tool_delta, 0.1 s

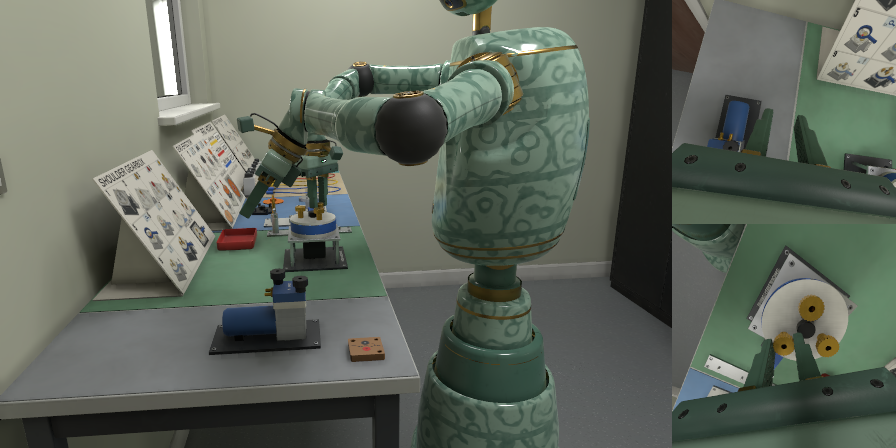R -54 304 1253, 0 100 -1, -65 -1 -76, 25. L -169 230 920, -57 82 -1, -2 -1 100, 28. Base. Camera 1268, -1 28 96, 100 3 0

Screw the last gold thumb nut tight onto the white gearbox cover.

R500499500500500500510 L500500500 B500500500
